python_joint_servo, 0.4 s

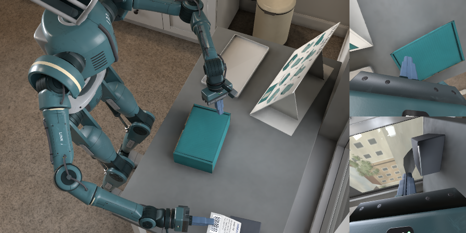R joints 43 54 -69 62 -128 -25 110, 651 -401 901, 96 28 -8, -8 -2 -100, 0. L joints 77 18 -83 78 73 -76 19, 553 26 928, 19 -17 -97, -65 -76 0, 0. Torso joints 428. Base. Camera 793 -904 2322, -24 51 -83, 94 35 -5
right.servo_j([0.750, 0.944, -1.201, 1.080, -2.238, -0.442, 1.923])
right.gripper.move(0.000)
left.servo_j([1.338, 0.318, -1.457, 1.361, 1.267, -1.322, 0.339])
left.gripper.move(0.000)
torso.move(0.428)
base.move(0.000, 0.000, 0.000)

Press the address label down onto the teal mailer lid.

right.servo_j([0.467, 1.177, -0.964, 1.469, -2.004, -0.393, 1.655])
left.servo_j([1.339, 0.318, -1.457, 1.362, 1.267, -1.323, 0.339])
left.gripper.move(0.001)
